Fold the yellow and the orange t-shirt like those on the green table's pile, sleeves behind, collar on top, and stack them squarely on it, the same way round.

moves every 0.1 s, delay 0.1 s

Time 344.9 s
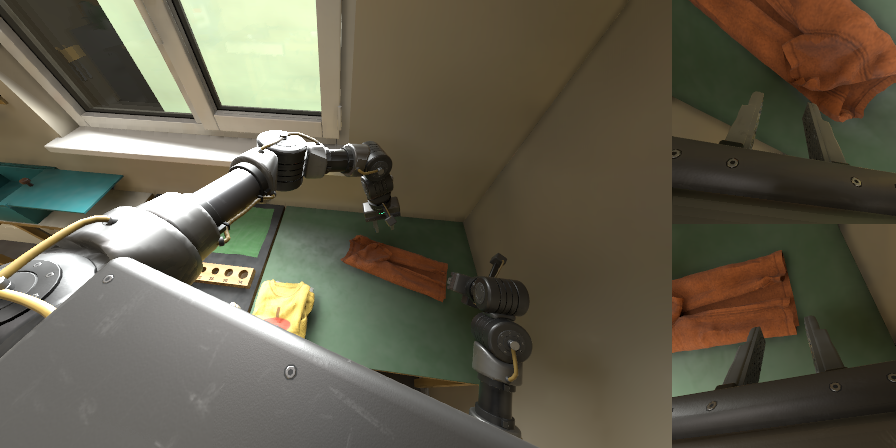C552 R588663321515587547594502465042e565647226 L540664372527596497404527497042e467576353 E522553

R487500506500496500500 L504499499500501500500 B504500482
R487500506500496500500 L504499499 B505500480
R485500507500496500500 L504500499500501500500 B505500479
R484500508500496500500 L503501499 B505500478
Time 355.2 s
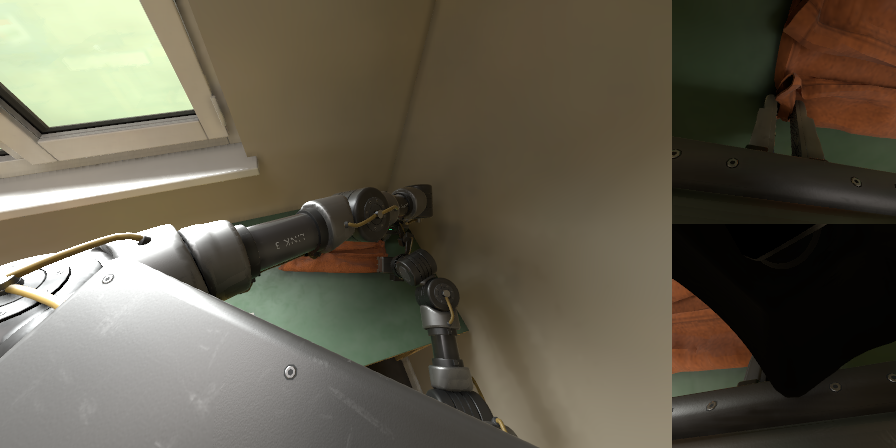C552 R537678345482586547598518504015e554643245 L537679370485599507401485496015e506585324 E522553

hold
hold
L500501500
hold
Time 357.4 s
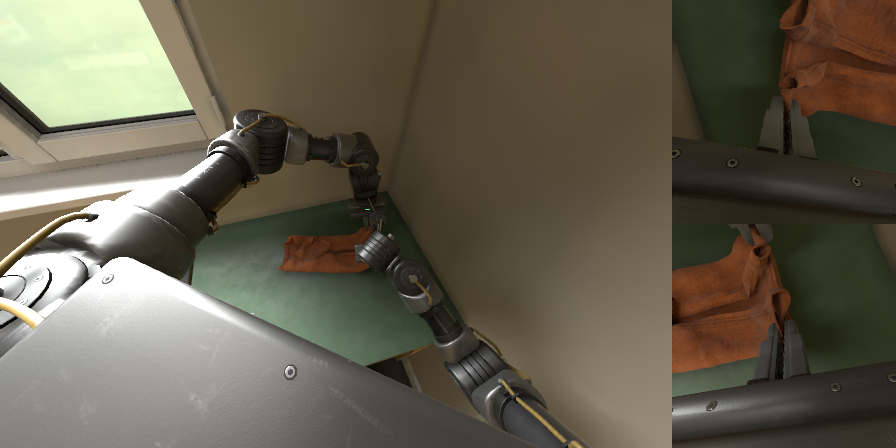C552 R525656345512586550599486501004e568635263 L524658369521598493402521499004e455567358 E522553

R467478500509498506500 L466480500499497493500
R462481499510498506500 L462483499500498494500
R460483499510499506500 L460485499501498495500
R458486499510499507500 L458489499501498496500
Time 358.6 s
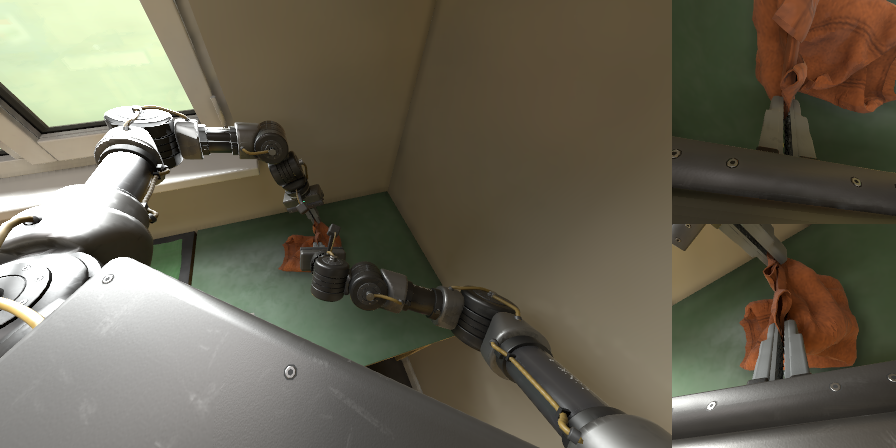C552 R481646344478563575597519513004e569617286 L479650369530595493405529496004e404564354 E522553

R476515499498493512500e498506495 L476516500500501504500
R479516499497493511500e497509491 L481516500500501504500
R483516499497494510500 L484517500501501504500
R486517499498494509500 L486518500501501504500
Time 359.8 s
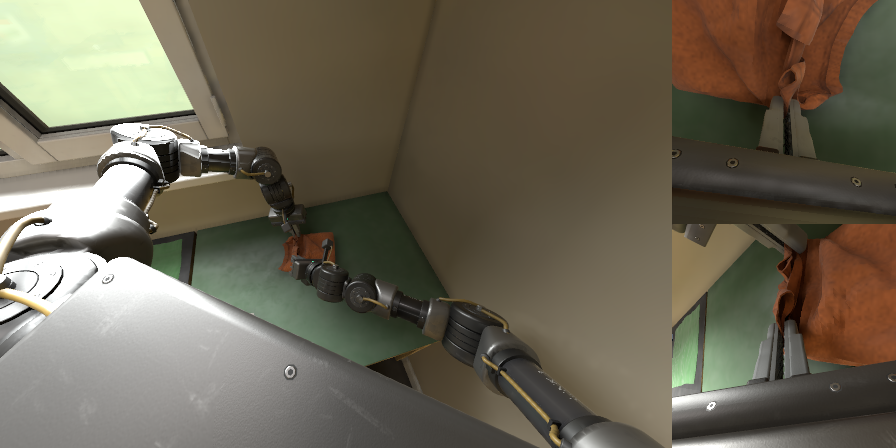C552 R462665343442554561579554528004e565624279 L461669369514599496401514499004e401571351 E522553

hold
hold
hold
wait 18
R496503499501500503500 L495500499502498506500
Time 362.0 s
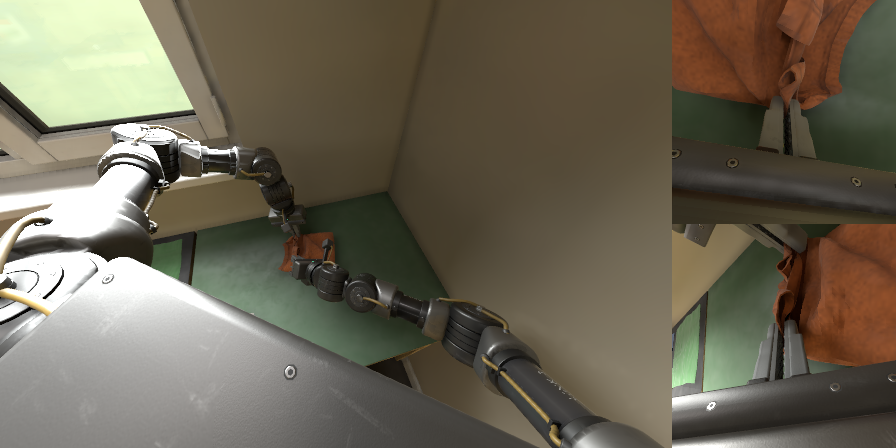C552 R462665344441554561579554528004e565624279 L461669369515599496401515499004e402571351 E522553

R492505499502500505500e495503498 L492500499504496511500
R493504499502500504500 L493500500504497510500
hold
L499500500501500502500
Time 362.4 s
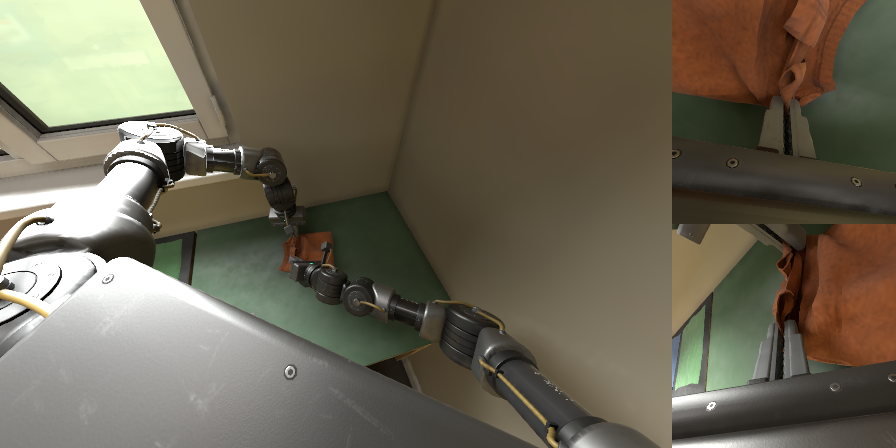C552 R460667343439550562577557529004e563624279 L459669369504600500400504496004e405571353 E522553

hold
hold
hold
R498499499500500500524 L498498499500500500524
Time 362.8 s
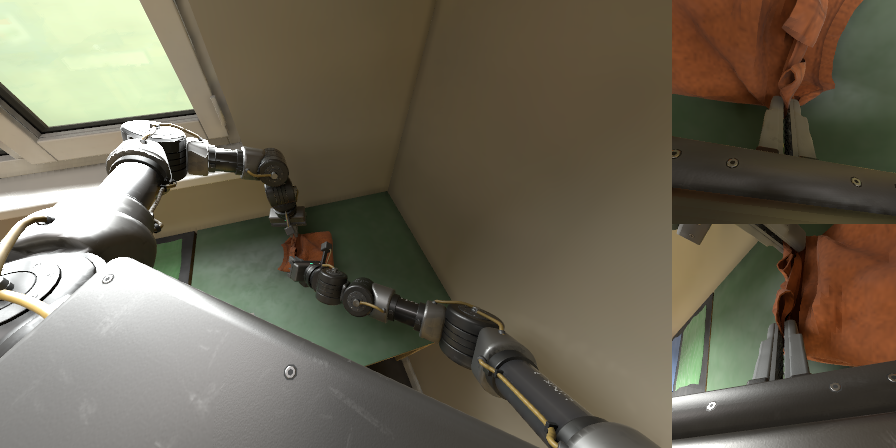C552 R460667343439550562577557529004e564624279 L459669369503600501400503496004e406571353 E522553

R495497499 L495498499
R493496499 L493497499
R493496499 L493497499
hold
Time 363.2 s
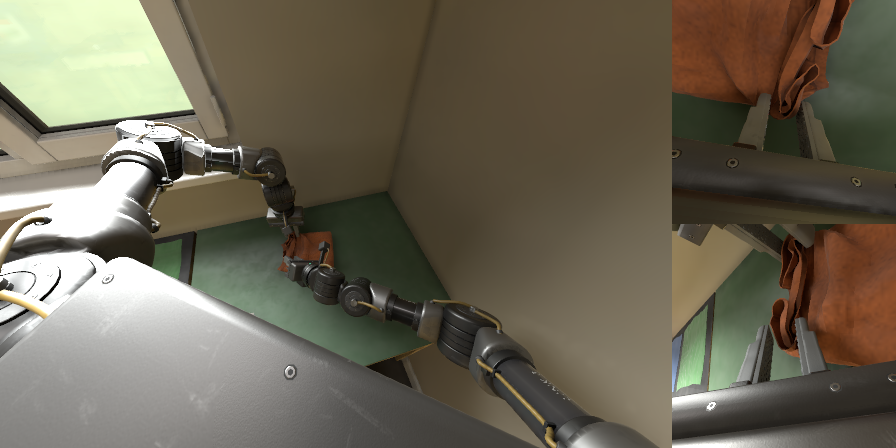C552 R458666343439550562577557529028e562624279 L457668368503600501400504496028e404570352 E522553

L498499500
L500500500
hold
hold
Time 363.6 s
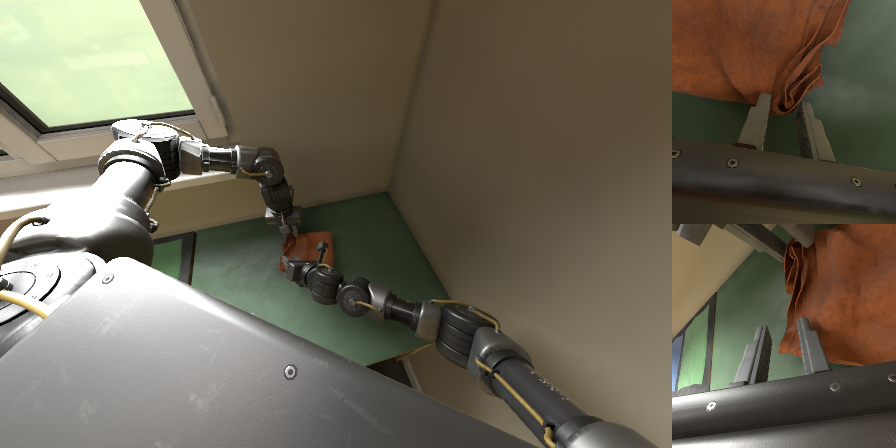C552 R458665343439550562577557529028e561624279 L456668368503600501400504496028e402570352 E522553

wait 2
B500500505
B500500517
B500500529
R498499499 L498500500 B500500532
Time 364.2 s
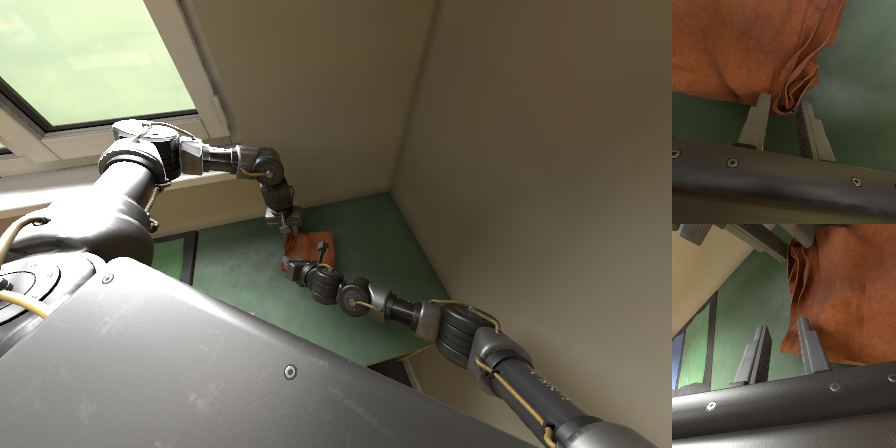C552 R457665343439550562577557529028e561624279 L456668368503600501400503496028e402570352 E522553

B500500520
hold
R503500500
hold
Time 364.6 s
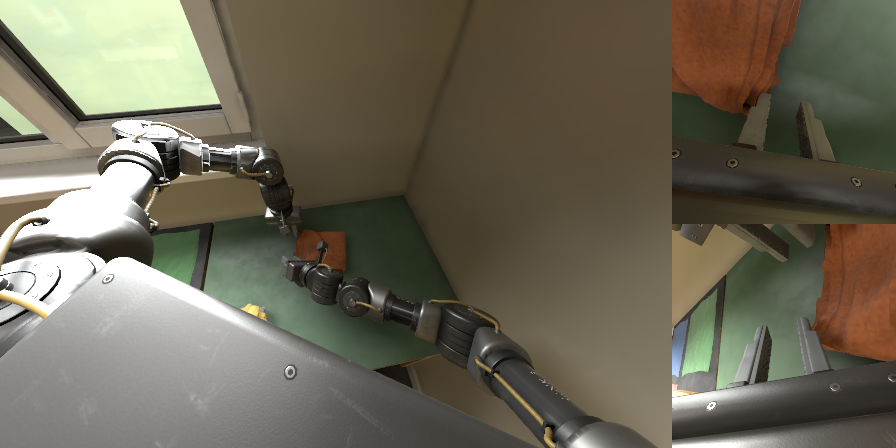C552 R458665343440550562577556529028e563624279 L457668368504600501400504496028e404570352 E522553

hold
L499500500
hold
hold
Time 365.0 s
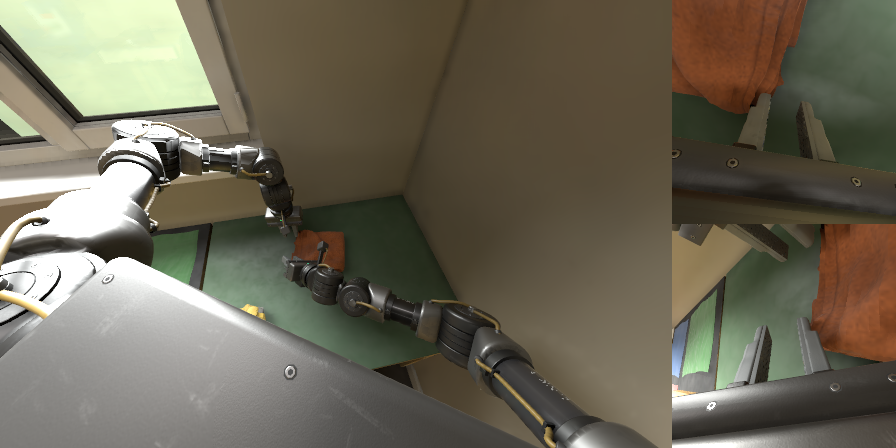C552 R458665343439550562577557529028e562624279 L456668368503600501400504496028e403570352 E522553

R501500500
hold
hold
R501494500499501500522 L501493500502502500522
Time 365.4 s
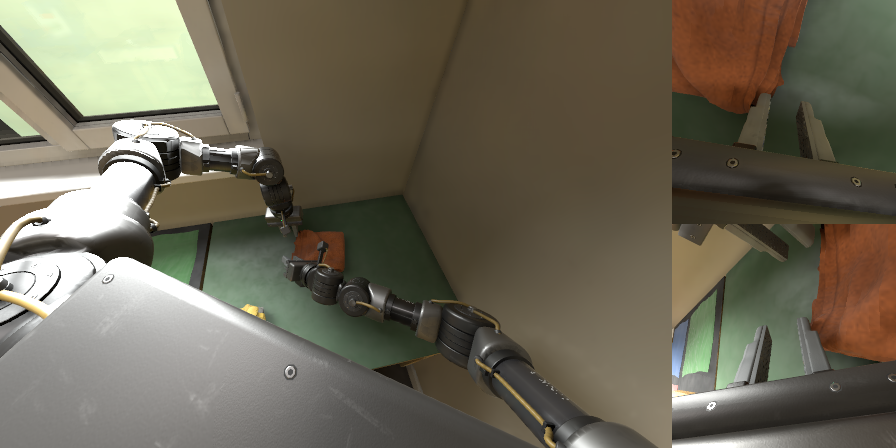C552 R458665343439550562577557529028e561624279 L456668368503600501400503496028e403570352 E522553

R503487500498503500500 L504487500504504500500
R506483500498504500500 L507482500505505501500
R507483499498504500500 L509483500504504501500
R509486499498504498500 L512484500503503500500
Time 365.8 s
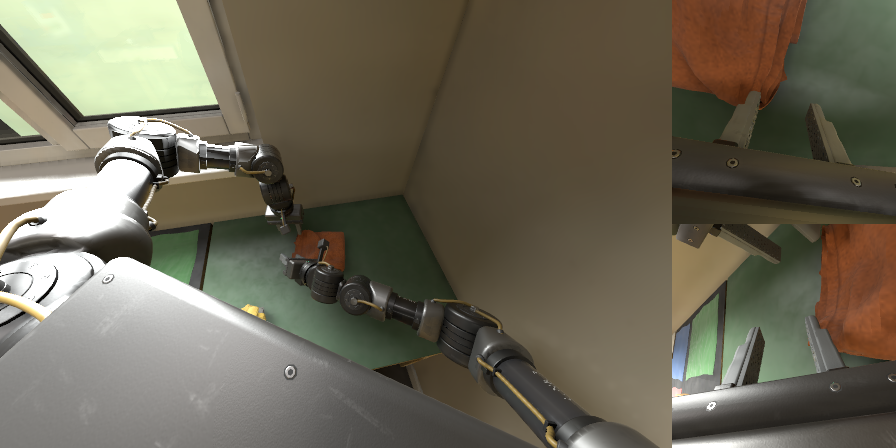C552 R459661343441551563578557526050e563624279 L458664368503600505400503500050e403568352 E522553

R512488499498504496500 L514487501502502499500
R517491499498505492500e507495506 L519490501500502498500
R523493499498505489500e508494506 L526492500498501497500
R530495499498506486500e508495504 L533494500496500497500
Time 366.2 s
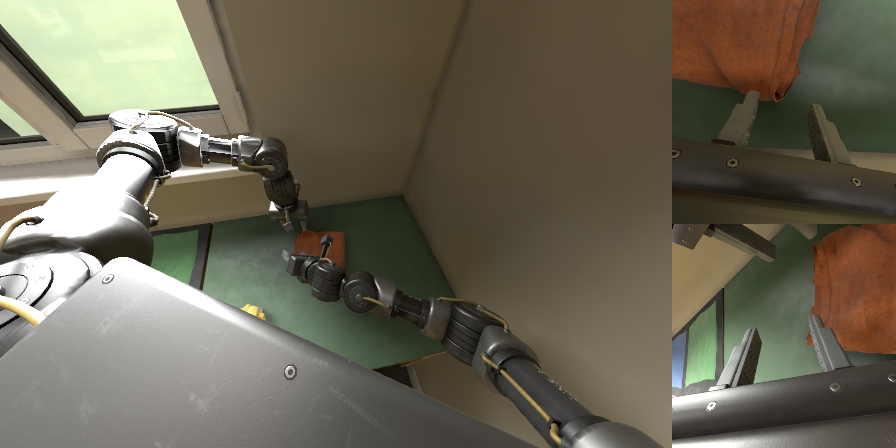C552 R463656342448556564582554520050e565623280 L463659369504600508400504503050e405565354 E522553

R535496499498507484500e507498500 L537495500495500497500
R536498498497506484500e505502497 L539497500495500497500
R536499498497506485500e503506493 L538498500495500497500
R534501498497505486500e502509490 L535500500496500498500
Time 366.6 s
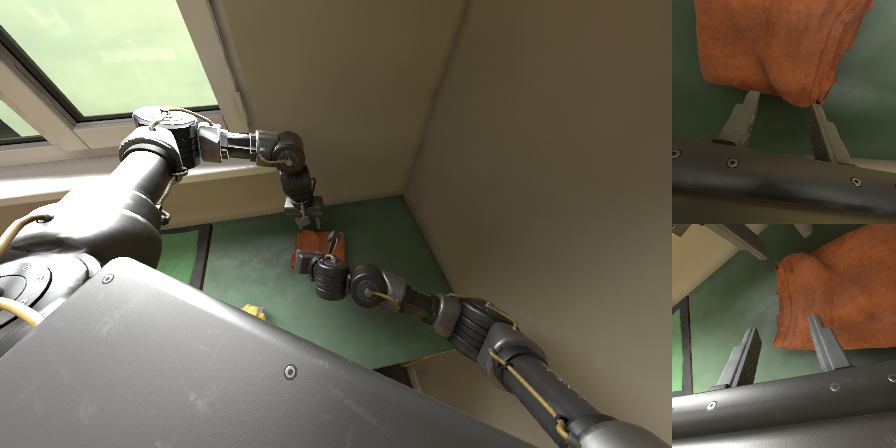C552 R476655342465567566592537512050e568622281 L477657369509600502400509503050e415566357 E522553

R532502498498504488500 L532501500497500499500
R529503498498504490500 L529502500498500499500
R527504498498503491500 L527503500498500499500
R523504498497503492500 L524503500
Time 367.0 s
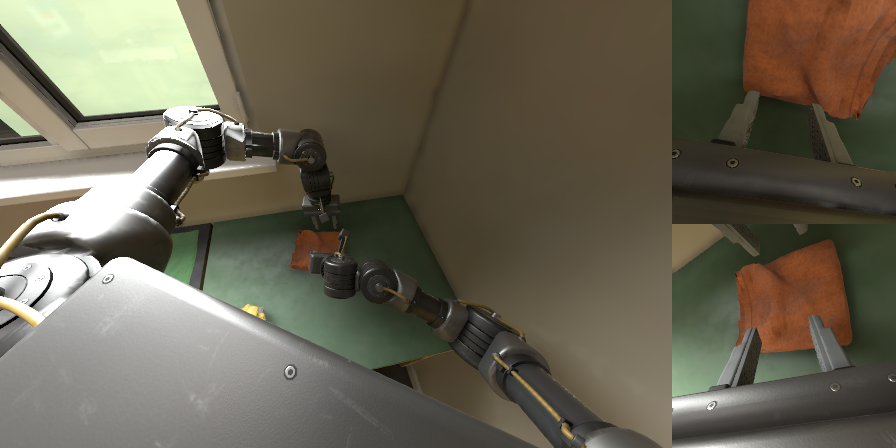C552 R489655342481573566598521505050e570625277 L490657369511599497401511503050e427567359 E522553

R521504499498502493500 L521503500498500500500
R519504499498502495500 L518503500
R517504499499502496500 L516503500
R510502499499501497500 L510502500
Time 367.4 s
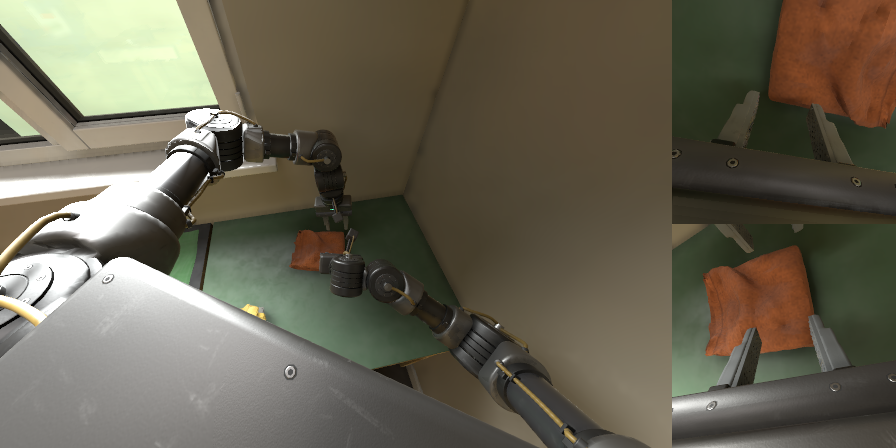C552 R497657341490576564599512502050e570628273 L498658369511599494401511503050e436568359 E522553

hold
R500500500
hold
L500500500
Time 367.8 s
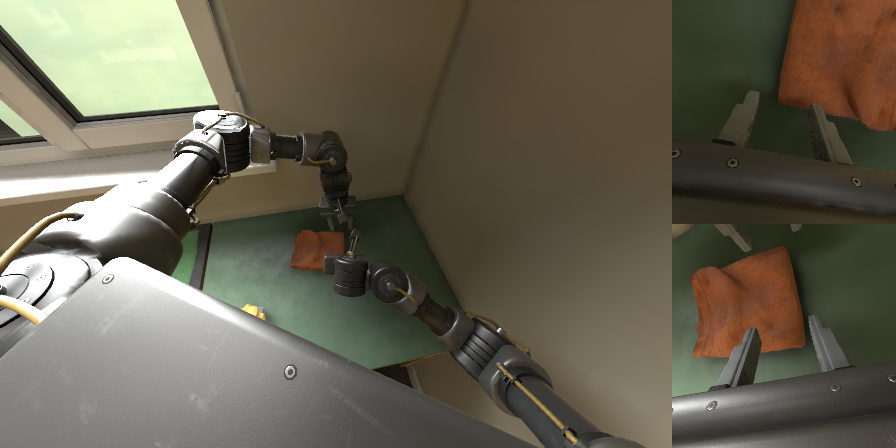C552 R500657341492577563600509501050e570629272 L501659369511599494401511503050e438569359 E522553

R501503500499501500500 L501503499500500501500
R501508500498501500500 L502508499501500504500
R500514501496501500500 L501514499502500507500
R500519501495501500500 L501518499503500510500
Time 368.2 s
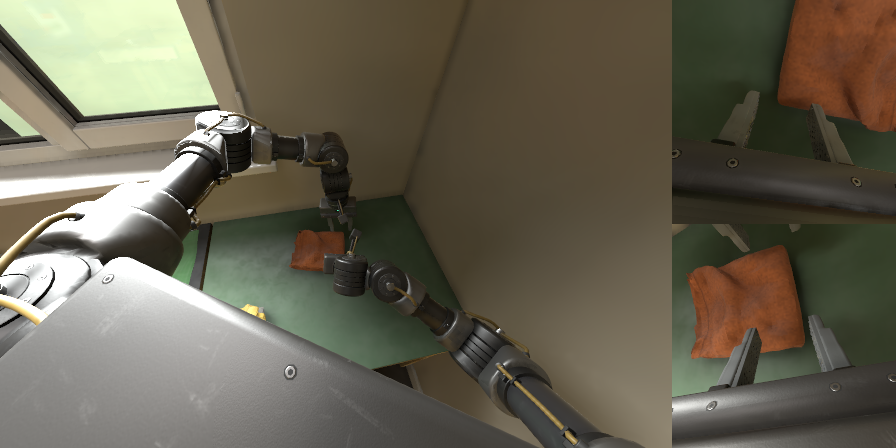C552 R500659341493578562600509500050e570629272 L501660369509599495400509503050e440569359 E522553

R501522502495502500500 L501521500504500511500
R502524501496502500500 L500524500504501511500
R501524501497501500500 L500524500503501509500
R501523502 L499523500
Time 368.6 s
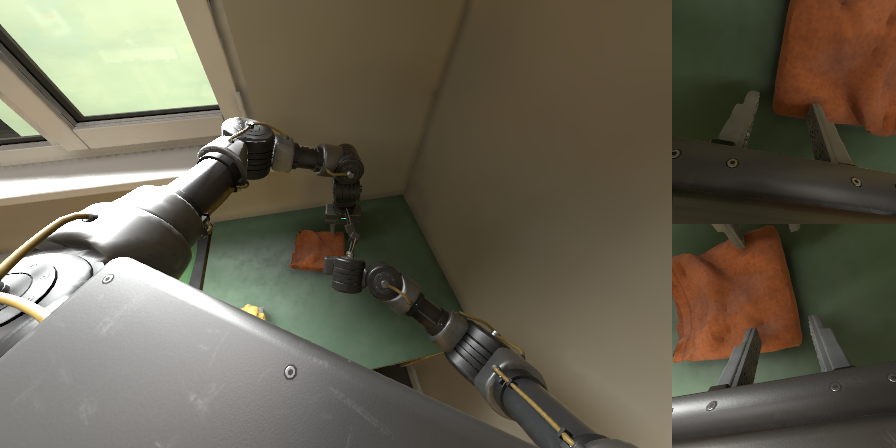C552 R500667342494582557600509497050e568630271 L501668369495600499400496503050e451573357 E522553

R500520502 L500521500
R500517502e504494508 L499518500
R499512500e502496506 L500512499
R500506500e501498503 L500506500
